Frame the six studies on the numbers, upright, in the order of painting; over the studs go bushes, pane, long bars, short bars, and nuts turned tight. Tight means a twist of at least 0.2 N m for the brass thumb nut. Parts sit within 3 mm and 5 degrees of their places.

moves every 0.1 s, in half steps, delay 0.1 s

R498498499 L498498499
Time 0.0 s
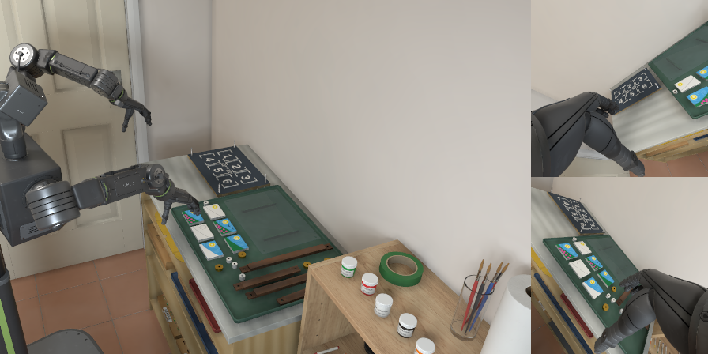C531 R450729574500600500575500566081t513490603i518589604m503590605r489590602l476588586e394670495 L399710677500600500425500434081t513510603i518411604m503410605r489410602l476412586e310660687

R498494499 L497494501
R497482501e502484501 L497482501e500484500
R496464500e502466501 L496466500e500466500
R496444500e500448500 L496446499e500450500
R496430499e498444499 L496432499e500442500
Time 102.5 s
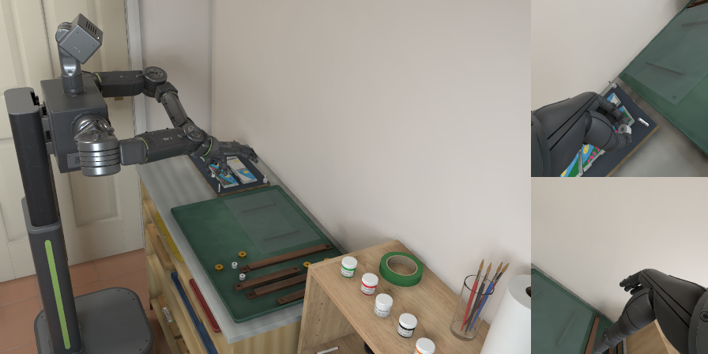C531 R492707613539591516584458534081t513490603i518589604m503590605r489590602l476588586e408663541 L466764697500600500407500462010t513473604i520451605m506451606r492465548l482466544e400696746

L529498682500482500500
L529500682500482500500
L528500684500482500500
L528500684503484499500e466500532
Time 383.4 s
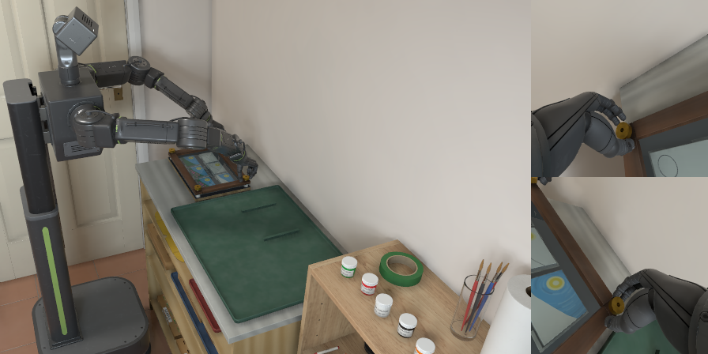C531 R496772702499600498562502579031t513517605i520561606m506561605r492534553l482533547e453690626 L461772772500600500438500421030t513483604i520440605m505440605r492466552l482467548e379699777

R499496502503410497500r500500502l500500501e490602475 L496500499499406502500r500500502l500500501e564496433
R500496496503406499500l500500501 L497498497499406502500r500500502l500500502e571482420
R498498493504402501500l501500502 L496498499501402503500e574482406
R495498496504408501500 L496496499502410501500e566484407
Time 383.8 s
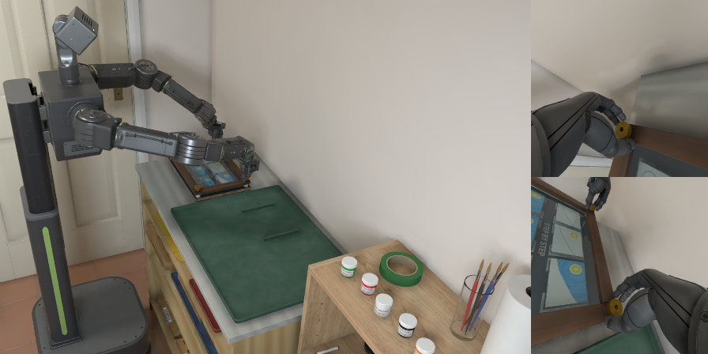C531 R496772703500600498524502597031t513517605i520561606m506561605r492534555l482533548e452701623 L461772772500600499478499402030t513483604i520440605m505440605r492466554l482467550e386699770

R493498502504436500500 L498494499502436501500
R493498502503464499500
hold
hold
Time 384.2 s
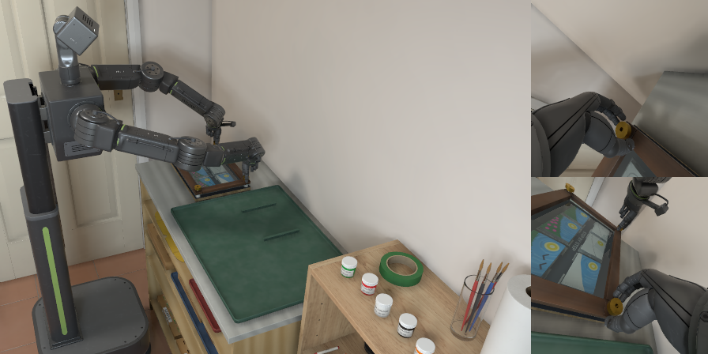C531 R496772702500600500490500599031t513517605i520561606m506561605r492534555l482533550e450708629 L461772772500600500512500401030t513483604i520440605m505440605r492466555l482467550e395696759

hold
R497498501
Rt500504500i500497500m500498500 Lt500498500i499501500m500501500
R497498501500504500500t500507500i500494500m500495500 L496500500500504500500t500495500i499504500m500505500
R497498501500508500500 L496500500500508500500i500504500
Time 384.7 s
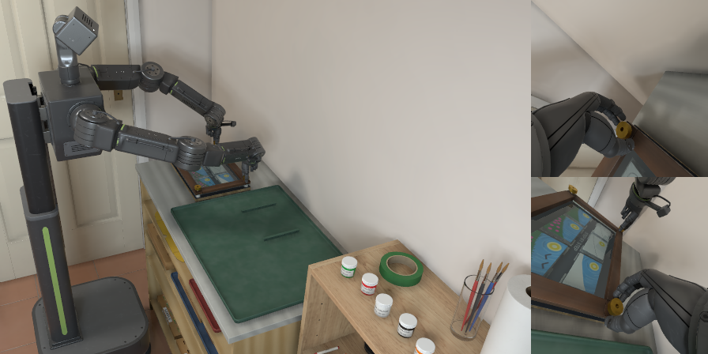C531 R496772702500600500488500599028t513519605i520559606m506560605r492534555l482533550e450708629 L461772772500600500512500401029t513482604i520440605m505440605r492466555l482467550e395696758

R497500501500512500500t500502499i500498499 L495500502501512498500t499495500i500504500m500505500
R497500501500516500500t501508498i499496499m499498499r500500499 L496498500501516498500t500498500i500499500m500501500
R497498501500526500500t501516495i499493498m499495498r500500497l500500498 L497498501500524500500t501488497i499505499m500506498r500500499l501500499
R498498499500538500500t502519494i499492498m499494497 L497498501500536500500t502475490i499511496m499511494r500500497l501500498
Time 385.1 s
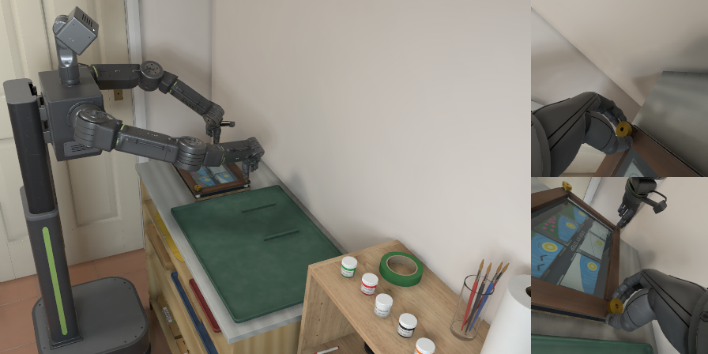C531 R496772703500600500494500600021t513522605i520555605m505556605r492534555l482533550e450708628 L461772772500600500507500400021t513478605i520444605m505444605r492466555l482467550e394696760

R498498499498558499500t503522492i499490497m500493497 L497500501498558499500t503468485i498515495m499516493
R497498501498578499500t503523491i498489496m500492496r500500498l500500498 L497498503498578499500m499515493l501500498e467472552
R496498500501594498500t503524491i498487496m500491497r500500498 L497498503498594499500t502469485i498515495m500517493r500500498l500500498e452478565
R496498500503600499500t504525491i498486496r500500498l501500498e507450492 L497498503500602500500m500516493r500500498
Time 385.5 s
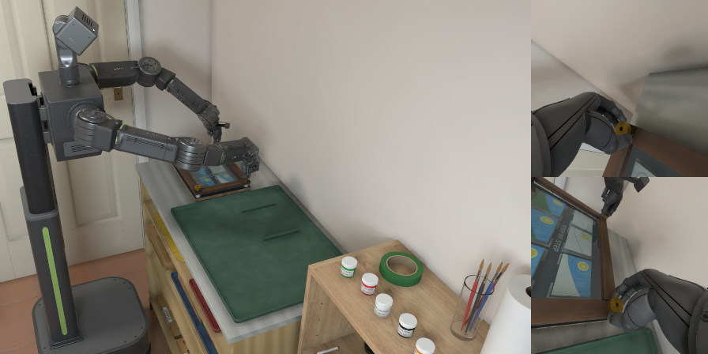C531 R496772702500600498527502596017t512525604i520555605m505554604r492534552l482533547e452702623 L461772771500600500475500403016t515475604i519446604m504446604r492466552l483467548e389692768

R495498502504604500500t504527489i498485495m500490496r500500498l500501498 L497498503500606500500t500472487i499514496m500515494r500500498l500500498
R495498502502610501500t504525490i497486495r500500498 L497498501500612500500t499477491i499509497m499511496r500500498
R497498503503622499500t504519493i497489496m500492497r500500498l500500498 L497498501498622499500t498483494i499505498m500507497r500500498l500499498
R499498502501626498500t505514496i498492498m499495498r500500498l500500498e499518553 L496500500498626499500t497488496i499503499m500505498r500500498e441510548
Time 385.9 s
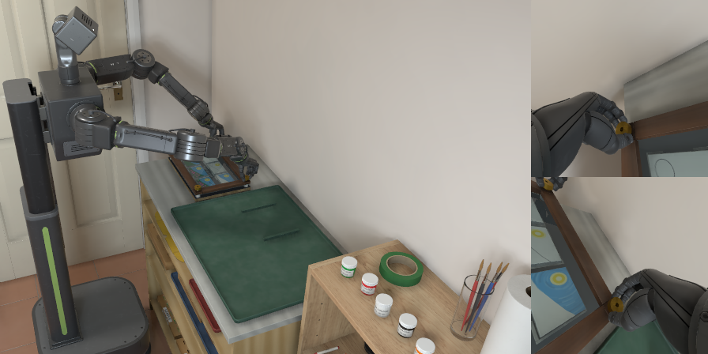C531 R496772702499600499569501573016t511526604i521555605m505555604r492534550l482534545e452698623 L461772772499600500431500427016t515476604i520447605m505446605r492466550l482467546e382689775

R499498502501616496500t505511497i499493498m499496499r500501498 L496500500499616497500t497492498i499501500m501504499r500499498l500499498
R499498502501604496500t505510497i499494498l500501499 L497500501499604497500
R500498500499594497500t504510497m500497499r499501499 L500498500499594497500t498489497i499505499m500507498l500499499e477526515
R498498499498592499500r499501499e490506582 L502498501501590498500t499483495i499509498m499511496r499499499
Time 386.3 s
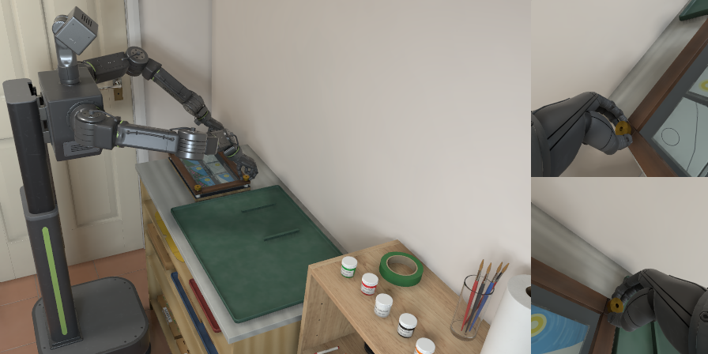C531 R496772702500600501599500512018t512523604i520554605m505554604r492535548l482534543e451701632 L461772771498600500401498489018t513475604i520445605m506444605r492465548l482466544e374690782

R498498499497594501500t504516495i498493498m500496498e487490596 L502498501500592496500t500482494e476594508
R496498499498596499500t505524492i498489497m500493497r500501500e481478606 L499498502499594497500t500480493i499508498m500511496e485606494
R498498499498598499500t505528489i498487496m500491496e473482614 L497498503497598497500t499481494i499506498m500509497
R498498499500592500500t505529488i498485495m500490496e468482612 L497500501496592499500t498484495i499504498m500507497
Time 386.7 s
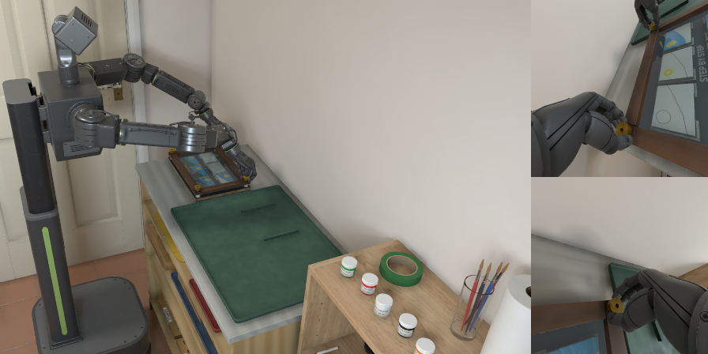C531 R496772702500600500593500463017t512524604i520554605m505553604r491536547l482535543e449699647 L461772771499600501407498537017t514476604i520447605m505446605r491464547l482465543e371704782

R498498499500568500500t505527489 L498500499497568497500t497487496i499504499m500506498
Rt505524491i498487496m500492497 Lt497491497i499504499m500505498
Rt506521493i498490497m500494498
R499498497499506502500t506516495i498492497m500496498 Lt496490497
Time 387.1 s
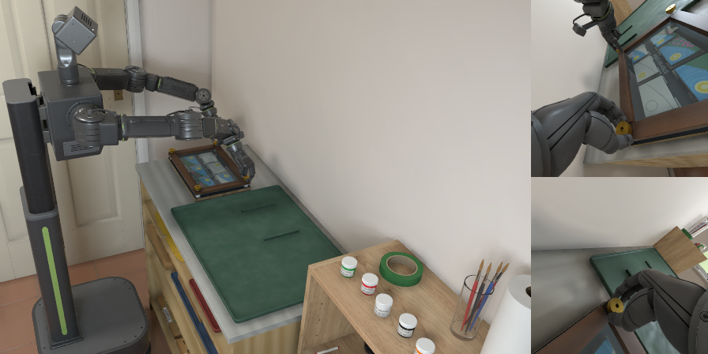C531 R496772703501600500575500434017t511524604i520554605m505553604r492536547l482535543e446697656 L461772772500600500426500567018t514476604i520446605m505445605r491464547l482465543e375708778

R499498497t506512497i499494498m500497499 Lt497487497i499505499m500507498
Rt505509498i499495499m500499500 Lt498483495i499507498m500508497
Rt504508498i500496499
R498498499499492502500t502504499i500498499m500500499 L500500500499490502500t499492498i500503499m500504499
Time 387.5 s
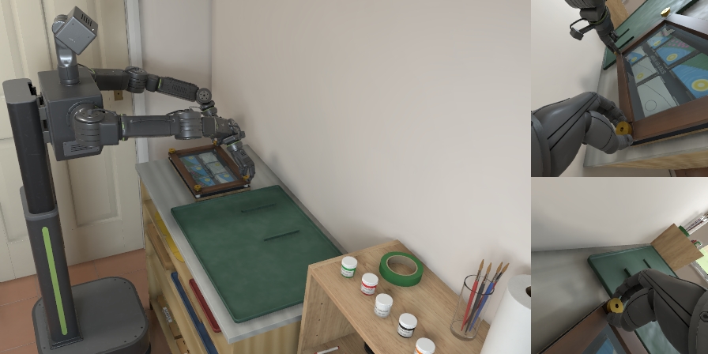C531 R496772703501600500574500433019t512523605i520555605m505554605r492536547l482535543e446697656 L461772772501600500427500568017t514476605i520446605m505446605r491464547l482465543e375708778

R499498497499476502500t500501500i500500499 L501500498499474502500t500501500i500499500m499500500
R499498497499450502500t500499500i500501500m500501500 L501498498501448503500t500501500m500499500
R499498497499424502500t500499500i499502500m500501500e523470440 L500498500502422501500t500502500i500498500m500498500
R496500499500404500500t500499499i500502500m500502500 L499498497502402501500t500502500i500498500m500498500
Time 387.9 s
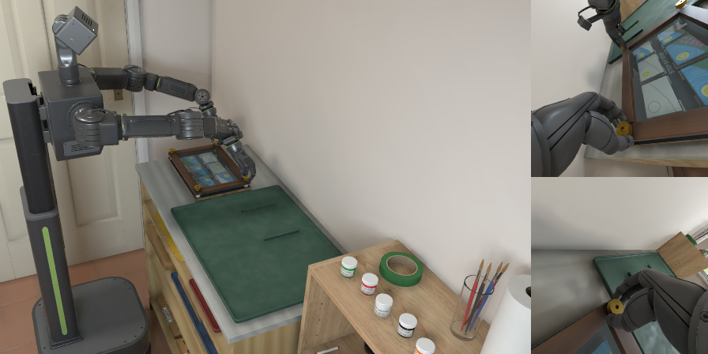C531 R496772703500600500586500450022t512521605i520556605m504555604r492536547l482535543e448695651 L461772772499600501414498550022t514479605i520444605m505444606r491464547l482465543e372706781

R496500499502396501500t500498499i500503500m500504500 L497498497499396497500t500503500i499497500m500496500
R495500496501396503500t500496499i500504500m500505500r500499503l500499503e519488411 L496498494499396497500t499504500i499496500m500496500r500502502l500501503
R497498497501394503500t500497500m501503501 L497498492497394497500t499502500r500502505
R497498497499384502500m501502501r500498504l501498503 L498496495499382497500t499501500i500498500r500502505l501502503
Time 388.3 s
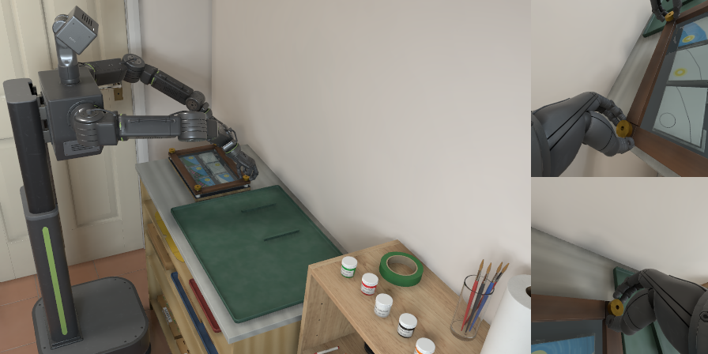C531 R496772703500600500600500504030t512518604i520560605m505560604r492535549l482534545e452691638 L461773772498600500400498497029t513482605i519440605m505440606r491466549l481466545e371697784

R496498499502374501500t500500501r500499504l500499503e507506419 L501494498501372496500r500500503l501501503
R496498499502378501500r500499504l500499503 L502494501502374494500r500500502
R496498499502388501500r500500504l500500503 L502494501504386495500r500500502l500501502
R499498497503400499500r500500502 L499496502503396497500l500500501
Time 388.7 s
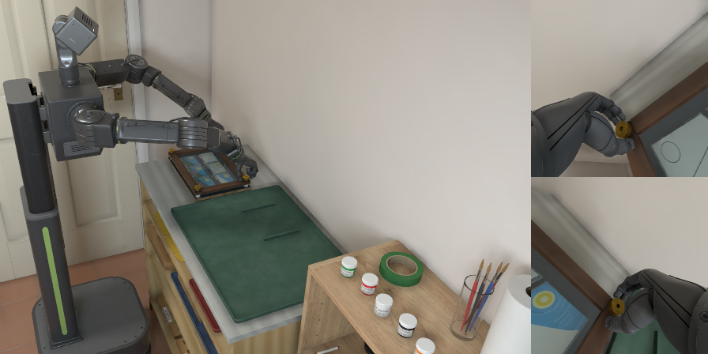C531 R496773702499600498577502564031t512517605i520561605m505561605r492534554l482533549e453691627 L461772771500600500423499437030t513482605i520439605m505440606r491467553l482467548e376699780

R502496501503406497500r500500501e499542476 L497498501502402501500r500500502l500500502e558512443
R501496503503410497500 L496500500500404500500e566494435
R502496501504410500500e489596485 L496500499499406502500e571484427
R499498497504406501500 L496500499500404500500e573480417
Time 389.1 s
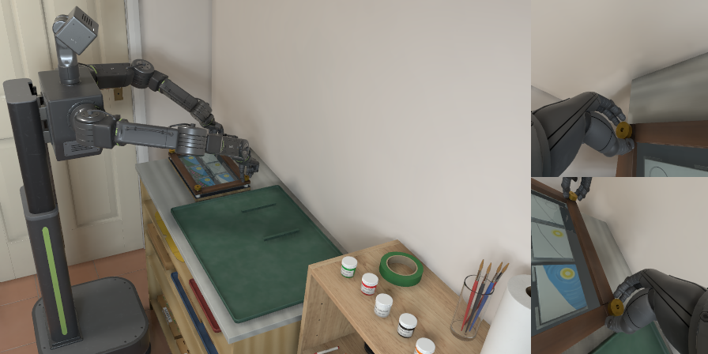C531 R496772703500600498543502590030t512517605i520561605m505561605r492534555l482533550e452694625 L461772772500600500459500409030t513482605i520439605m505440606r491467555l482467550e382700774

R497498497504402501500 L496496499502402501500e573482404
R494498498504418500500 L496494499502420501500
L499494497500448500500
R493498502503474499500
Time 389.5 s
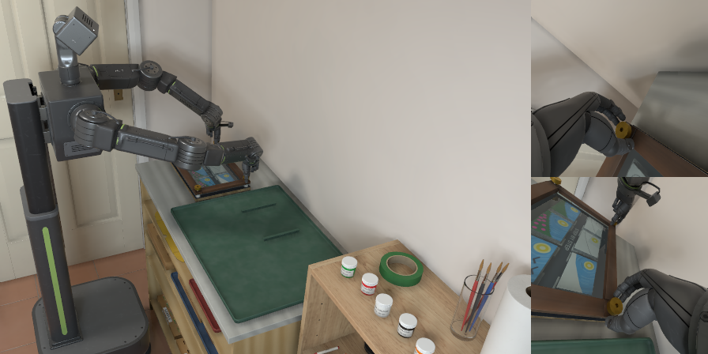C531 R496772703500600500493500600030t512517605i520561605m505561605r492534555l482533550e450708629 L461772772500600500509500400030t513482605i520439605m505440606r491467555l482467550e394697760

hold
hold
L496498500
hold
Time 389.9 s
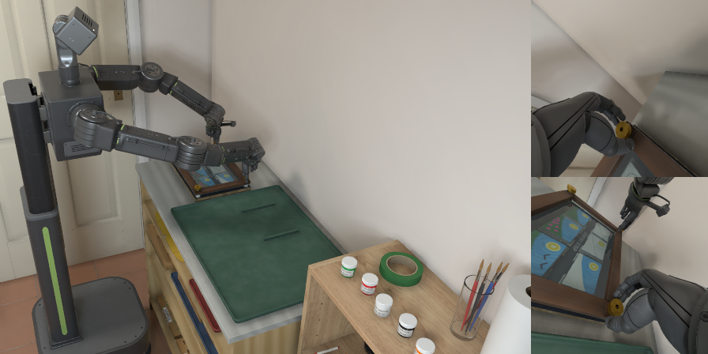C531 R496772703500600500489500599030t512517605i520561605m505561605r492534555l482533550e450708630 L461772772500600500512500401030t513482605i520439605m505440606r491467555l482467550e394697759

R498498499500502500500t501505500i500497500m500496500 L496498500500502500500t500495500i500504500m500505500
R496498499500506500500t501506500i500496500m500495500 L496498500500506500500t500494500i500505500m500506500
R496496499500510500500t500506500i500496500m500495500 L496498500500510500500t500494500i500505500
R496496500500514500500t500501500i500496500m500496500 L496498500500514500500t500496499i500502500m500502499
R497498501498520499500t501506498i500499500m500498499 L496498500500518500500t501484495i499507498m500508497r500499499l501500499
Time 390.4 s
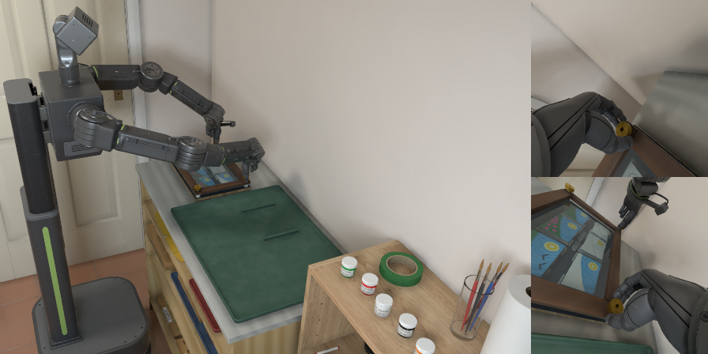C531 R496772703499600500492500600022t512522605i520557605m505556605r492534555l482533550e450708628 L461772772500600500509500400021t513478605i520444605m505444606r491467555l482467550e394696760

R497498501498530499500t502516495i500495498m499494497r500500498l500500498 L496500500500530500500t502472489i499512496m500513494r500500497l501500498e492484516
R498498499498544499500l501500498 L497498501500544500500t502471487i498514495m500515493
R496498500499564497500t502518494i499494498m500494497r500500497 L497498503500564500500t502472488r500500498l501500498
R496496500501582498500t503521493i499492498m500493497l501501498 L497498503500582500500t501474489i498512496m499514494r500500498l501500498
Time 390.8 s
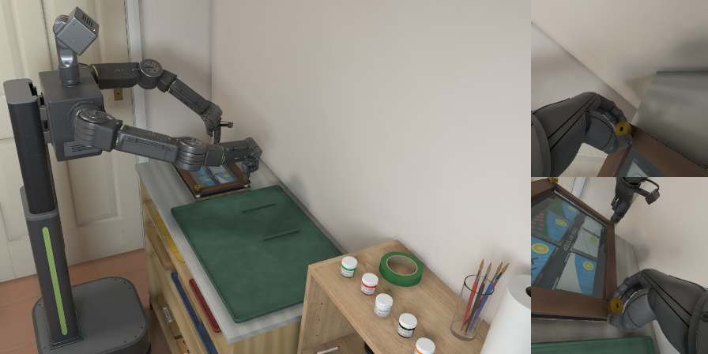C531 R496773702500600499510501600018t512524604i520555604m505554604r492534553l482533548e451705624 L461772771500600500492500400017t514475604i519446605m506445605r492467553l482467548e392693764

R495496502501594498500t503524491i498489497m500490496r500500498 L497498503500594500500t501476491i499511497m499513495r500500498e450486564
R493498502502598501500t504527489i498487496m499489496r500500498l500500498e505460498 L497498501500600500500t500480492i499508497m499510496r500500498l500500498
R495498502504600501500t504529487i498485495m499487495r500500498l500500498 L497498501500602500500t499484494i500506498m500508497r500500498l500500498
R497498503503608499500t505530486m500487494r500500498 L497498501498610499500t498488496i500503499m500505498r500500498
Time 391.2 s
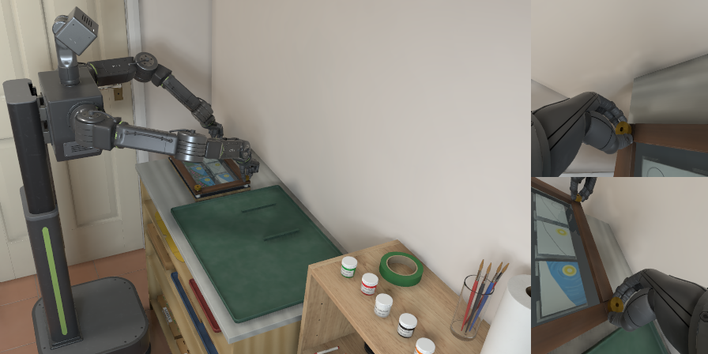C531 R496773702500600498555502583017t511525604i520555605m505554604r492534551l482533546e452697623 L461772772499600500446500416017t514476604i519446605m505446605r492467551l482467546e384690773

R499496502503622499500t506527487i498486495r500500498l500500498 L496498500498622499500t498490498i500502500m500504499r500499498l500499498e438502555
R499496502501624496500t506525490i498488496m500488495r500501498l500501498 L496498500498624499500t499488497m500505498
R499496502501614496500t506522491i498489496m499490496 L496498500499616497500t500485496i499505499m500507498
R499496502501602498500t505520492i498491497m499491496 L497500501499602497500t500486496m500508497r500499499l500499499
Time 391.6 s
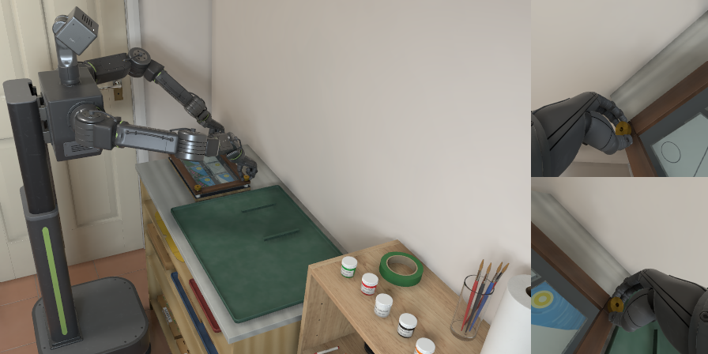C531 R496773702499600500590501543017t511525604i520555605m506554604r492534549l482534544e452699626 L461772771498600500410498457018t513476604i520445605m505445606r492466549l482466544e377690780

R499496502501596498500t505517495i498493498m500494498r500501499l500501499e492512576 L500498500500594496500t499489497i499505498m500508497e479534516
R498498499500594500500t504515495i499494498e491498591 L502498501500592496500t499491497m500507497
R496498499498594499500t504517495i499493498e485484599 L500498500499594497500r500499499e476604506
R496498499497596501500r499501499e479478610 L499498502499596497500t500487496m499507498
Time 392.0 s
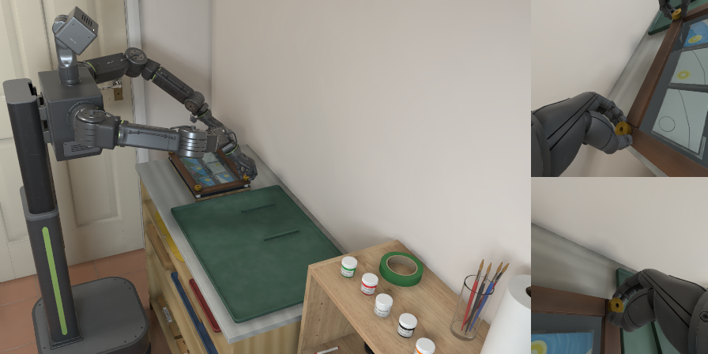C531 R496773703500600501599500484018t512524604i519555604m505554604r492535547l482535542e451700640 L461772772498600501401498516018t513476604i520446605m506445605r492465548l482465543e372697783

R498498499497598501500t504520493i499491498m500492497e469482614 L497498501499598497500t501479493i499507498m499509497
R498496499497586501500t504522492i499490497e465488602 L498498499497586497500t501472489i499510497m499512495
R498496499500558500500t504525491i498488496m499489496 L499498497497560497500i499512496m500513494
R499496497500532500500t505524491 L499498497t499476490
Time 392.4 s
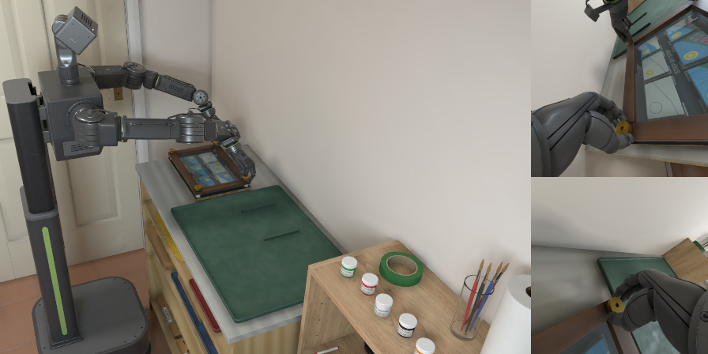C531 R496773703500600500580500440017t511525604i520555605m506554604r491536547l482535542e447697655 L461772772499600500421499561017t515475604i520446605m505446605r492464547l482465543e374707779

Rt505523492m499490496 Lt498478492i498510497m500511495
Rt505521493i499490497m500491497 Lt497482493i498507498m499509496
Rt505519494i499491498m501492497 Lt497486495i498505498m499507497
R497498497499500502500t504515496i500493498m500494498 L499498497502498501500t498490497i499504499m500505498
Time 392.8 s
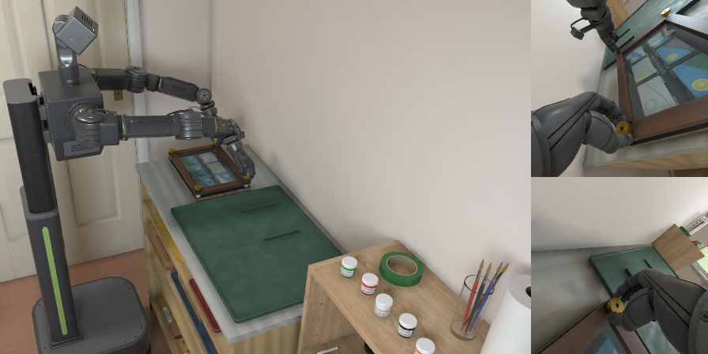C531 R496772703501600500574500433017t511524604i519555605m504553605r491536547l482535542e446697656 L461772772500600500427500568017t514475604i520446605m505445605r492464547l482465543e375708778

R499498497499486502500t501506499i500497499m500498499 L499498497502486501500t499496499i500502499m501502499
R501498498499470502500t499500500i500501500m499500500 L501496498502468501500t501500500i501500500m501500500
R501498498499442502500t500499500m500501500 L500496500502440501500t501500500i500499500m500499500
R500498500499418502500t500499499i499502500m500502500 L498496499500416500500t501501500i500498500m500498500
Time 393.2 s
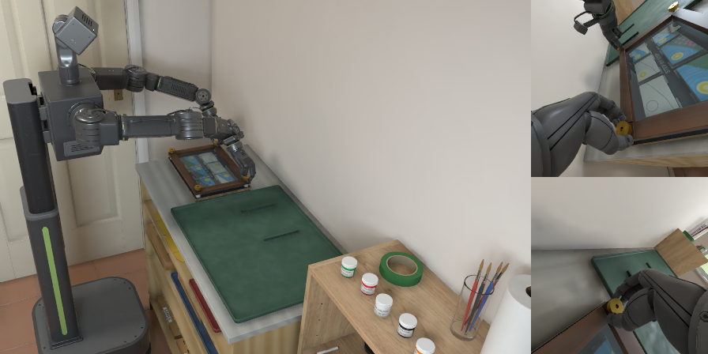C531 R496772703500600500583500444021t511522605i519556605m504554605r491536547l482535542e447696653 L461772772499600501418499557021t515478605i521445605m506444605r492464547l482465543e373706781

R499498497500402500500t500499500i499503500m500503500e524466426 L497498497500400500500t500501500i500498500m500498500
R495498496500396500500t500496499i500505500m500505500r500500501l500500501 L496498494499396497500t500505500i500496500m500496500r500500501l500500501e494444515
R495498496502396501500m500505500r500499503l500499503e519488417 L497498492499398497500t499505500i499495500m500496500r500500503l500500502
R495500496501392503500i501502500m501503500l501497503 L498498495499392497500t499503500i499497500r500501503l500501502
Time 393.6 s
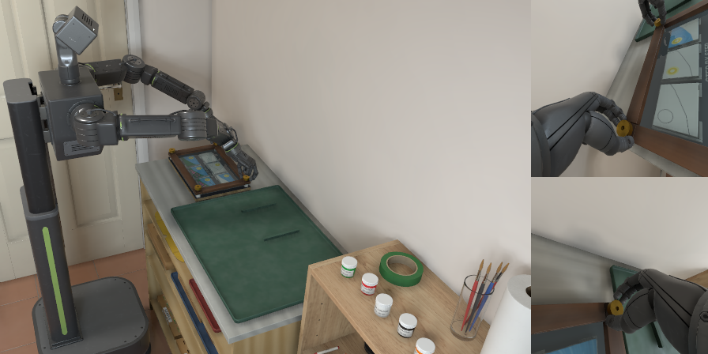C531 R497772703501600500600499494029t512518604i519560605m504559605r491535548l481535543e451691641 L461773772498600501400498507028t514481605i520440605m506440605r492464548l482465544e370698784

R496500499501380503500t501499500r500499505l500499503 L501496498499378497500t499501500r500502505l501502505
R496500499499374502500t501500500m501501500l501498503e505508420 L502494501500372496500t499500500r500501504
R497498497500380500500r500500503 L502494501502376494500t499500500l500500503
R497498497502392501500t500501500l501499502 L500494500503388497500r500500502l500500502
